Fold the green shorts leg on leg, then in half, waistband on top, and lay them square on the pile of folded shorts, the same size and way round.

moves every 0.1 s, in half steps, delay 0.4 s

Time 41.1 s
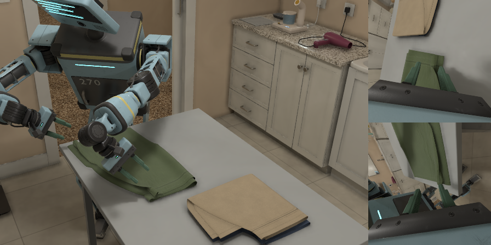C529 R388711615568560542449580468044e300688648 L467711544568573502434563459044e465660610

R514500491491486504500 L505500525495484505500
R514500491488484503500 L504502528493482506500
R514502489488484503500 L504500530491482506500
R516502488486482503503 L503500534491480508503
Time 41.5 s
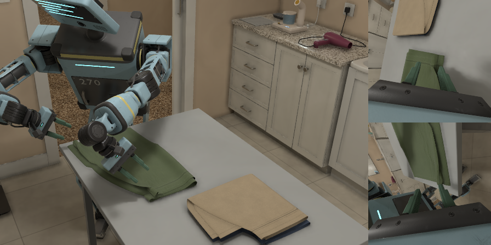C529 R389711614567561543450579465044e302688646 L468711545568574503435562456044e469659610

R518500488486480503500 L504500536491478508500e540476504
R519502486486478503500 L504502538491476508500e538472506
R519502484485478505500 L505502540491474508500
R521500483483478506500 L507502541490474510500
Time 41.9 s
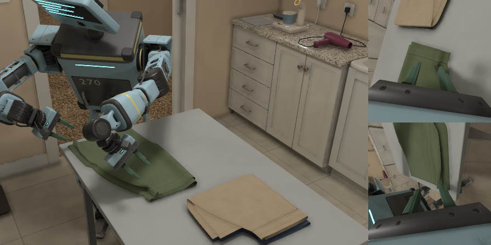C529 R392711612560566545453575453044e308686642 L469711551563577507439556444044e478656610

R523500483482476504500 L505500544490472510500e550478514
R523502483482474504500 L505500544490470510500e544472515
R522502481482474504500 L505500544488470509500
R522500481480474504503 L506502546488470509503
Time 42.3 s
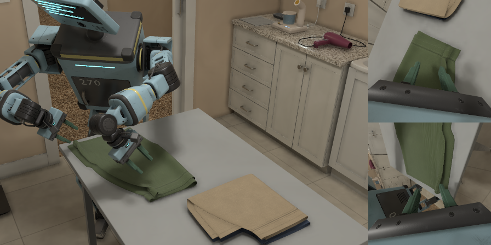C529 R396711609550573546460567437047e317683636 L470711560557581513447548430047e488651612

R524500480480472504500 L504500548488470511500
R524500478480472504500 L504502548488468511500
R524502478480472504500 L506500548488468511500
R526502478480472504500 L506500548488468511500
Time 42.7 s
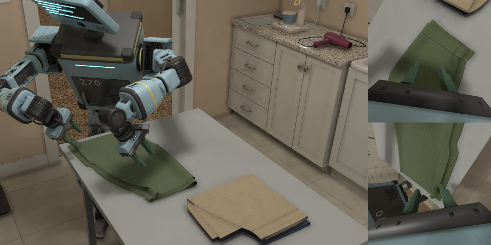C529 R401712604539580545472557422048e326679632 L471711570547587517461537416047e499647616

R526500478481472506500 L504500548488468511500
R524500478479472507503e543472493 L504502546488470511503
R524500478480472504500e540474495 L506500546488470511500
R524500478480474504500e540478495 L505500544488470511500
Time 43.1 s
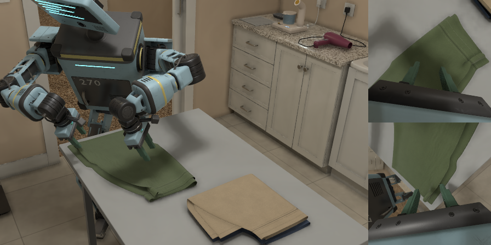C529 R407712600527588540489544411050e337675629 L472711581535592518480526405050e512646621

R524502478480474504500 L505502544488470511500
R524498476482474504500 L505500542490470510500
R524500478482476504500 L505500540490472508500
R522500481482476504500 L506500538490474508500e539502537
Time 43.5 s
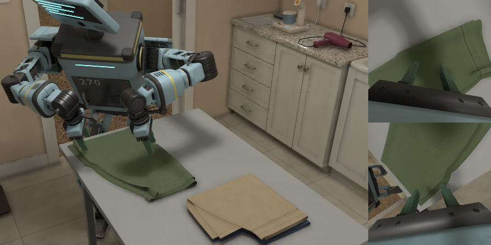C529 R412712595516594531508530405053e347669628 L473711591524596516501516401053e523646628

R521498481484478503500 L506500538490474508500e537504537
R521498481486478503500 L504500536491476508503e534506536
R521500481486480503500 L503500532491478508500
R519500484486482503500 L504500530491480508500
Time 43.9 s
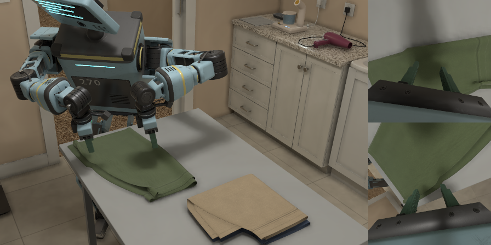C529 R418712590508598520526517405053e355666628 L474712600514598511522508403053e533647636

R517498486486482503500 L504498528493480508500
R515500486488484503503 L504498526493482506500
R514500487490486502500 L503500522495484505500
R512500489492488502500 L502500518495486505500
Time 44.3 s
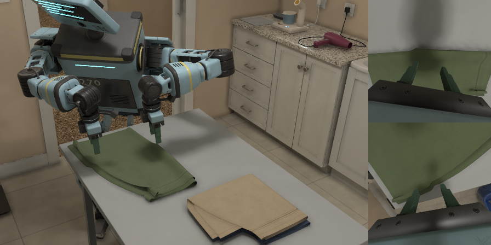C529 R422712586503599510541508409053e361664628 L475712608506600505539503408056e540649644

R507498494494492501500 L502500510
L501500504
hold
hold
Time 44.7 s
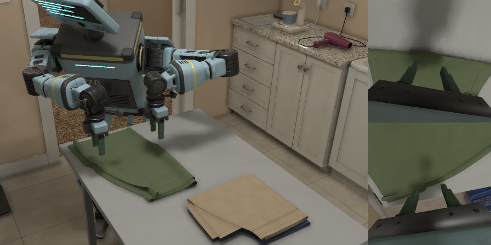C529 R425711583500600502551501414056e365663629 L476711613500600501551501414056e544651650

hold
hold
R496502499500502500500 L498500498 B500500502
R494502499 L495500497 B500500504
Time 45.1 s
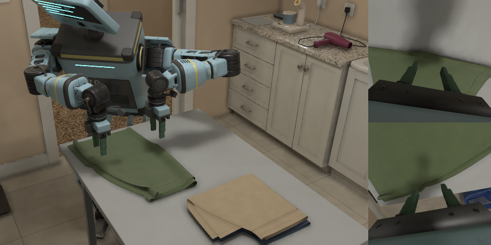C529 R426711583500600500553500415056e365663629 L476711614500600500553500415056e544651650

R492500500500502500500 L493500497500502500500 B501500505
R490500502 L493500495 B501499505
R488500501500504500500 L492500493500504500500 B501499507
R486500501 L489500494 B501499509
R484500501500504500500 L487500495500504500500 B501499510
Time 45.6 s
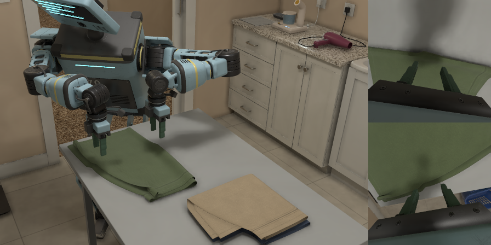C529 R426711583500600500553500415056e364663628 L476711614500600500553500415056e544651651

R482500500502504500500 L486500493500504500500 B501499510
R480500500502506498500 L486500493500506500500 B501499512
R478500501500506498500 L484500491500506500500 B502499513
R478500501500506500500e473494498 L482500492500504500500 B502498514
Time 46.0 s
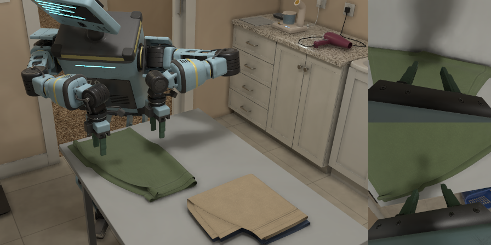C529 R426711583500600500553500415056e362663626 L476711614500600500553500415056e544650651

R475500499500506502500 L481500490500506500500 B502498515
R471500500500506500500 L479500490500506500500 B502498517
R470500502500506500500 L479500488500508500500e481488478 B502498518
R470500502500508500500 L479500488500508500500e481484479 B502498518
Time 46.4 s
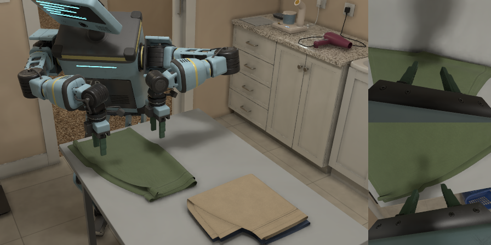C529 R426711583501600500552500415056e360663622 L476711614500600500553500415056e543649652

R468500503500508500500 L477500489500508500500e481490478 B502498519
R465500501500508500500 L473500487500508500500 B503498520
R465500501500508500500 L473500487500508500500 B503498521
R465502499500508500500 L474500485498508500500 B503498521
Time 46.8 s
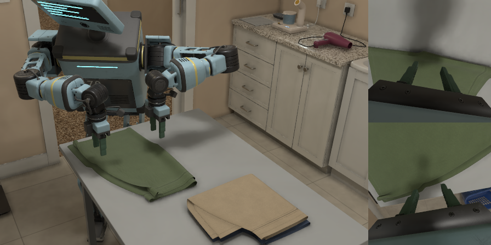C529 R426711583500600500553500415056e357663618 L476711614500600500552500415056e542646653

R464500502500508500500 L474500485498508500500 B503498521
R464500502500508500500 L472500486500508500500 B503498522
R462500502500510500500 L470500486500510500500 B502498523
R462500502502510500500 L470500486500510500500 B503497524
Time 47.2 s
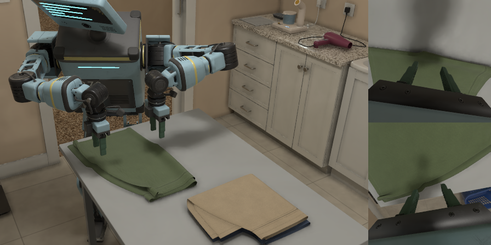C529 R426711583500600500553499415056e355664612 L476711614500600500553500415056e541645655

R462498502502510502500 L470500486500510500500 B503497524
R459500501500510502500e461494500 L470500484500510500500 B503497524
R460502503500508500500 L470500484500508500500 B503498524
R460500503500510500500 L470500484500510500500 B503498525
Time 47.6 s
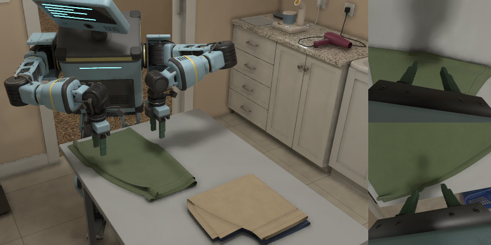C529 R426711583501600500552499415056e353665606 L476711614500600500553500415056e540644656

R460500503500510500500 L470500486500510500500e476492474 B503498524
R459498501500510500500 L470500486500510500500e476488476 B503497524
R457500501500510500500 L468498484500510500500 B503497524
R458500503500510500500 L468500484500510500500 B503497525
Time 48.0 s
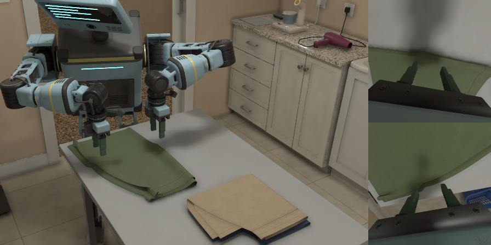C529 R426711583500600500553500415056e352665600 L476711614500600500553500415056e538644658

R460500503500508500500 L470500484500510500500 B503498524
R462500502500508500500 L472500486500508500500 B503498524
R462500502500510500500 L472500486500508500500 B503498523
R462500502500510502500 L470500486500510500500 B503497523
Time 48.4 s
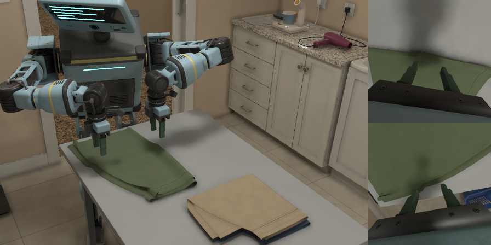C529 R426711583500600500552500415056e350665595 L476711614500600500552500415056e536642661

R464500502502508502500 L472500486500510500500 B503497523
R464500502502508500500e466496503 L472500486500508500500 B503498522
R465500501500508500500e464494504 L475500487498508502500 B503498521
R465500501500508500500 L475500487498508502500 B502498521
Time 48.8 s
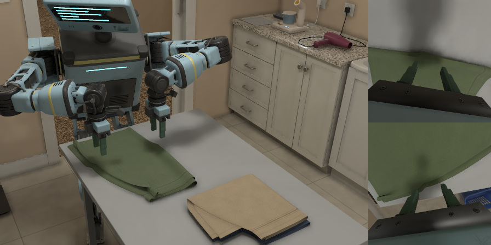C529 R426711583500600499553499415056e350666589 L477711614501600500553500415056e535642663

R465502501500508500500 L475502487500508500500 B502498520
R467500501500508500500 L475500489500508500500 B502498519
R472500502500508500500 L479500488500508500500 B503498518
R474500502500508500500 L479500490500506500500 B503498517
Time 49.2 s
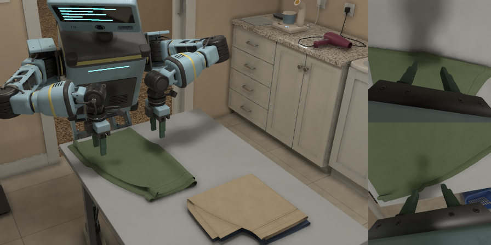C529 R426711583500600500553500415056e350666584 L477711614500600500553500415056e533642665

R473500500500506500500 L479500490500506500500 B502498516
R474500502500506500500 L481500490500506500500 B501498515
R476498503500506500500 L482500492500506500500 B501499514
R478500501500504500500 L484500493500506500500 B502499513
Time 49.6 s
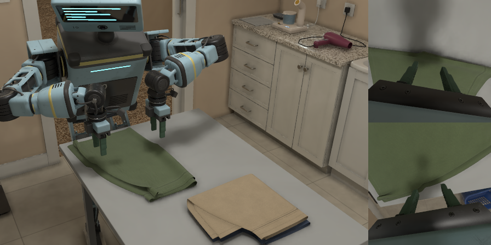C529 R426711583500600500553500415056e350666581 L477711614500600500553500415056e532643667

R482500500500504502500 L486500493500504500500 B502499512
R484500499500504502500 L488500492500504500500 B502499511
R484500499500504500500 L489500494 B501499510
R486500501500504500500 L490500494500502500500 B501499508
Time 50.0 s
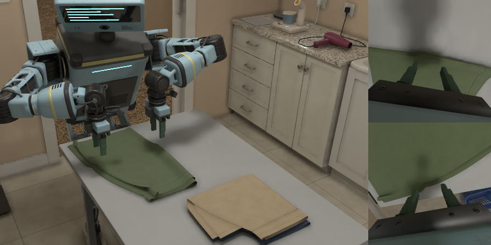C529 R426711583501600500553499415056e350666578 L476711615500600500553500415056e531643668

R488500503 L491500496500504500500 B501499507
R492500500500502500500 L493500497 B501499506
R494500499 L495500497 B500499505
R494500501 L495500497
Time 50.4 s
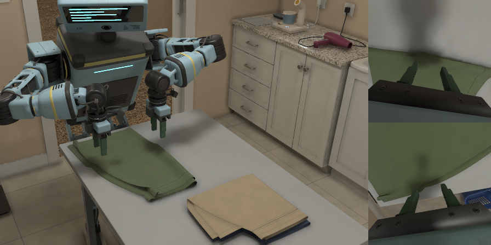C529 R426711583500600500553500415056e351666576 L477711614500600500553500415056e530643669

B500500501
R500500500500502500500
hold
R500500500
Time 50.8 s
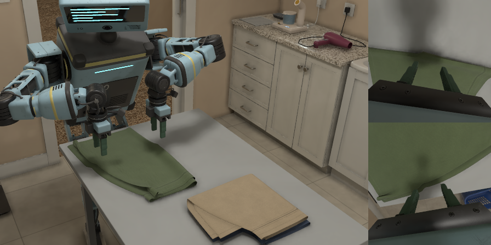C529 R426711583500600500553500415056e351666575 L477711614500600500553500415056e529643669

hold
hold
hold
R500510498 L500510500
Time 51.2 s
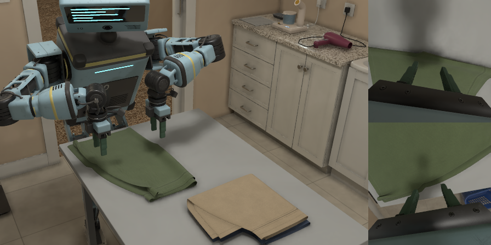C529 R426711583500600500553500415056e351666575 L477712614500600500553500415056e529643669

R498522498 L498522498
R495530497 L498530498
R495532495 L499532496
R495534497 L498534498
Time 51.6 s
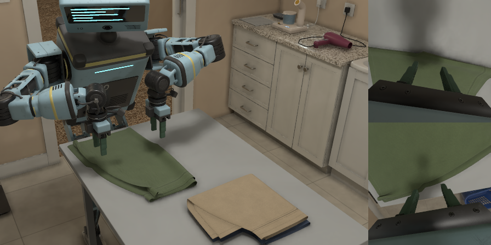C529 R426712583500600500553500415056e351667575 L477712614500600500553500415056e529644669

R495536497 L498534498
R495534497 L498532498500502500500
R498530498 L500532498
R500528500 L500528500
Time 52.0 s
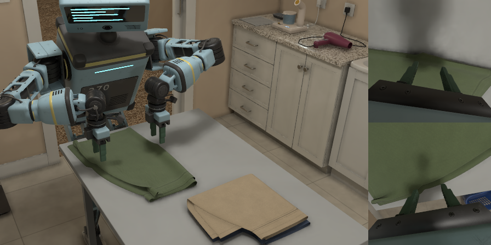C529 R425719582500600500553500415056e349670575 L476719614500600500553500415056e529647668

R500526500 L500524500
R500522500 L500522500
R500518500 L500518500
R500514500 L500514500
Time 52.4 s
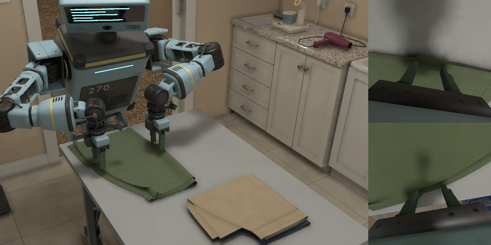C529 R425726582500600500553500415056e348674576 L476726614500600500553500415056e529651666

R500512500 L500512500
R500510500 L500510500
R500508500 L500508500
hold
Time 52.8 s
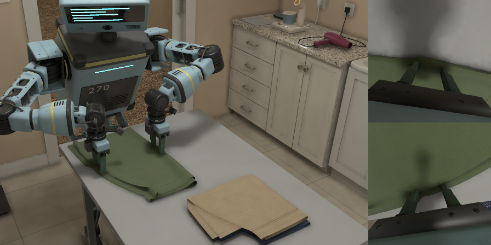C529 R425730582500600500553500415056e348676576 L476730614500600500553500415056e529654666

hold
R500496500
R500488502
R507490503 L502506502
R511496506
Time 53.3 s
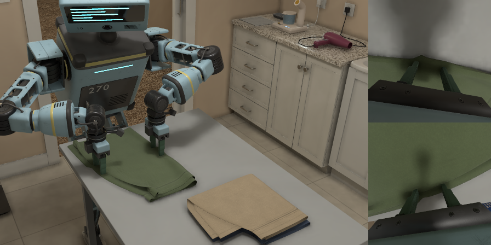C529 R425731582500600500553500415056e348676576 L476731613500600500553500415056e528654666

R509508504e508498498
R502518502e502500500
R500514500
hold
